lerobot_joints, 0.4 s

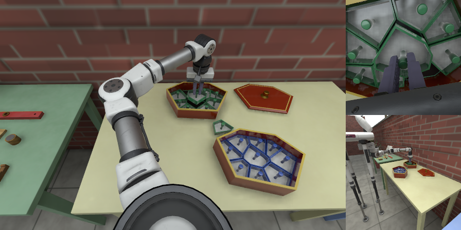R joints -30 90 85 84 90 95 129, 810 -114 90, -1 0 -100, 3 100 0, 14. Torso joints 617. Base. Head 0 50. Camera 247 0 585, 65 0 -76, 0 -100 0
{"j1.pos": -30.3, "j2.pos": 90.1, "j3.pos": 84.8, "j4.pos": 83.6, "j5.pos": 90.2, "j6.pos": 95.5, "j7.pos": 128.5, "grip.pos": 12, "t1.pos": 617.5, "forward.pos": 0.0, "left.pos": 0.0, "turn_left.pos": 0.0, "pan.pos": 0.0, "tilt.pos": 49.8}

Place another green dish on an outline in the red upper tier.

{"j1.pos": -30.7, "j2.pos": 88.0, "j3.pos": 86.8, "j4.pos": 84.3, "j5.pos": 92.0, "j6.pos": 93.3, "j7.pos": 128.2, "grip.pos": 0, "t1.pos": 617.5, "forward.pos": -0.1, "left.pos": -0.1, "turn_left.pos": 0.0, "pan.pos": 0.0, "tilt.pos": 49.8}
